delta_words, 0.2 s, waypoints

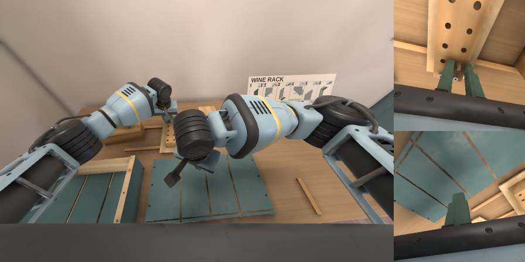R 7 398 187, 7 99 15, -91 0 42, 0. L -149 489 484, -3 98 18, -100 -1 -10, 20. Base. Head 0 50. Camera 564, 0 77 64, 100 0 0

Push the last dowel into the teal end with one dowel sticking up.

R tipaway 0 L right 0 tipaway 0 close 19 B500500500
